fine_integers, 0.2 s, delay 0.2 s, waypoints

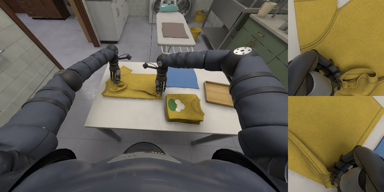R 509 -97 37, -71 3 -71, 70 -12 -71, 0, tips 16 44 121, 21 59 125, 4 58 124, -12 56 122, -28 57 109. L 601 199 37, -71 4 -71, -70 -14 70, 0, tips 14 -44 122, 22 -57 125, 4 -55 124, -12 -54 122, -28 -57 110. Base. Head 0 57. Camera 120 0 592, 54 0 -84, 0 -100 0
50874,-9737,3695,-18792,-16416,7485,0,1647,4432,12135,2100,5853,12516,390,5778,12449,-1219,5575,12166,-2807,5739,10889,60072,19947,3701,18933,-16746,-8205,0,1424,-4363,12159,2243,-5714,12532,413,-5539,12418,-1234,-5415,12151,-2792,-5714,10961,0,0,0,6,9988

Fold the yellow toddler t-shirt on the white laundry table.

50705,-9718,3849,-18783,-16421,7489,1592,1447,3032,12435,2100,6253,12516,390,6278,12549,-1219,6207,12172,-2807,6440,10889,59816,19932,3891,18991,-16799,-8136,1868,1524,-2763,12559,2049,-6313,12483,413,-6138,12518,-1262,-6162,12150,-2792,-6314,10961,2,0,-1,-17,9988
